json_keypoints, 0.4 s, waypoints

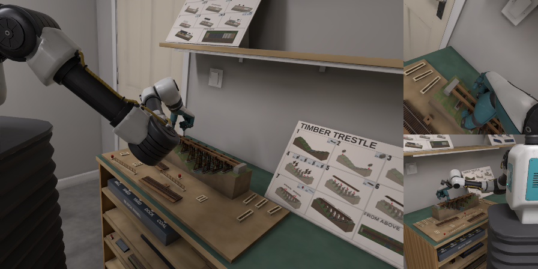R 443 -471 139, 4 1 -100, 83 -56 3, 35, tips 16 11 116, 16 78 110, 7 44 74, -10 40 66, -21 39 60. Base. Camera -507 -541 462, 95 -2 -32, 1 -100 9
{"arm": {"points": [438.1, -471.7, 258.8, 419.9, -455.4, 138.1, 465.5, -486.0, 139.6], "thumb": [15.7, 10.9, 116.3], "index": [15.8, 77.7, 110.0], "middle": [6.7, 43.9, 74.2], "ring": [-9.8, 40.1, 65.9], "little": [-21.3, 39.2, 59.6]}, "base": [0.0, 0.0, 0.000]}

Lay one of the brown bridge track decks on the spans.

{"arm": {"points": [447.9, -452.2, 260.6, 438.6, -445.8, 140.1, 468.1, -453.6, 141.3], "thumb": [17.0, 28.1, 106.7], "index": [17.4, 60.8, 108.0], "middle": [6.6, 44.3, 72.7], "ring": [-9.9, 39.9, 66.2], "little": [-21.3, 39.5, 59.7]}, "base": [0.0, 0.0, 0.001]}
